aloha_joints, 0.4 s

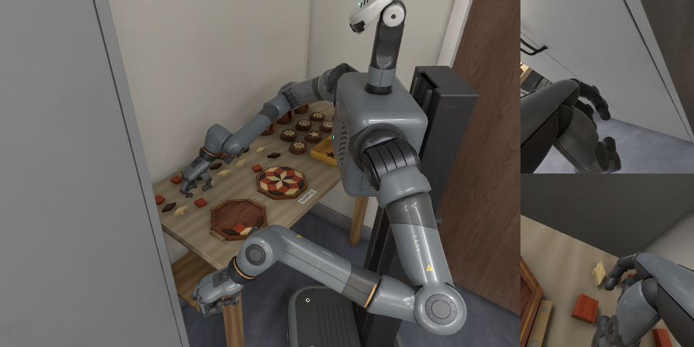R joints 34 55 -57 109 37 -50 37, 577 -131 42, 0 1 -100, 88 47 1, 22, tips 17 19 108, 26 73 110, 6 43 75, -13 40 66. L joints -21 53 0 135 26 -70 42, 446 364 106, 0 1 -100, -98 -18 -1, 13, tips 17 -26 108, 26 -67 109, 6 -44 74, -13 -40 67. Torso joints 686. Base. Camera 331 872 868, 2 -80 -59, -100 -1 -1
[-0.366, 0.929, 0.005, 2.357, 0.457, -1.222, 0.726, 0.13, 0.017, -0.026, 0.108, 0.026, -0.067, 0.109, 0.006, -0.044, 0.074, -0.013, -0.040, 0.067, 0.602, 0.961, -0.988, 1.903, 0.653, -0.869, 0.642, 0.23, 0.017, 0.019, 0.108, 0.026, 0.073, 0.110, 0.006, 0.043, 0.075, -0.013, 0.040, 0.066, 0.686, 0.000, 0.000, 0.000]

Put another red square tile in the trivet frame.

[-0.366, 0.929, 0.006, 2.357, 0.458, -1.222, 0.726, 0.13, 0.017, -0.026, 0.108, 0.025, -0.067, 0.109, 0.006, -0.044, 0.075, -0.013, -0.040, 0.067, 0.595, 0.953, -0.989, 1.900, 0.639, -0.871, 0.653, 0.23, 0.017, 0.019, 0.108, 0.026, 0.073, 0.110, 0.006, 0.043, 0.075, -0.013, 0.040, 0.066, 0.686, 0.000, 0.000, 0.000]
